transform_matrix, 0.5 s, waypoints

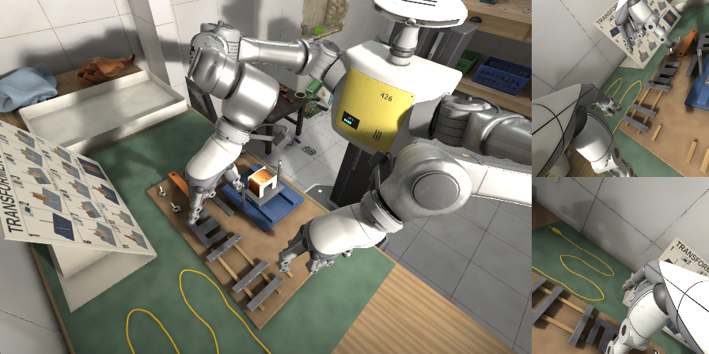R 701 7 171, 0 -1 -100, 100 -1 0, 72, tips 9 -10 133, 16 109 135, 6 47 80, -11 43 72. L 623 212 156, 0 -2 -100, -88 47 -1, 103, tips 9 9 133, 26 -110 136, 7 -111 135, -11 -43 71. Base. Camera 844 303 602, -46 -49 -74, -75 66 3
right matrix: 0.012 1.000 0.004 0.701 1.000 -0.012 -0.007 0.007 -0.006 0.004 -1.000 0.171; gripper: 0.072; thumb: 0.009 -0.010 0.133; index: 0.016 0.109 0.135; middle: 0.006 0.047 0.080; ring: -0.011 0.043 0.072
left matrix: -0.469 -0.883 0.005 0.623 -0.883 0.468 -0.019 0.212 0.015 -0.013 -1.000 0.156; gripper: 0.103; thumb: 0.009 0.009 0.133; index: 0.026 -0.110 0.136; middle: 0.007 -0.111 0.135; ring: -0.011 -0.043 0.071
base: 0.000 0.000 0.000

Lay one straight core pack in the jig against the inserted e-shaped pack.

right matrix: 0.020 1.000 0.010 0.705 1.000 -0.020 -0.006 0.121 -0.006 0.010 -1.000 0.084; index: 0.017 0.112 0.134; ring: -0.010 0.043 0.072
left matrix: -0.617 -0.787 0.005 0.652 -0.787 0.617 -0.005 0.283 0.001 -0.007 -1.000 0.179; thumb: 0.009 0.008 0.134; index: 0.026 -0.111 0.136
